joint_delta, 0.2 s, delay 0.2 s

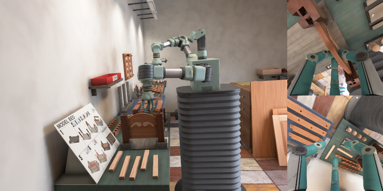R joints -14 132 27 118 -78 93 101, 363 -323 340, 0 0 -100, 0 100 0, 52, tips 0 -34 147, 29 17 147, -29 17 147. L joints 98 27 -104 117 -115 90 -28, 419 76 120, 1 -3 -100, 0 -100 3, 8, tips 0 17 146, 7 -6 144, -7 -6 143. Torso joints 353. Base. Camera 239 1597 506, 13 -98 -17, -99 -12 -8

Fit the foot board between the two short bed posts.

R500500500500500500500501t500500500i500500500m500500500 L500501500502499500500508t500505500i504498500m496498500 B500500500
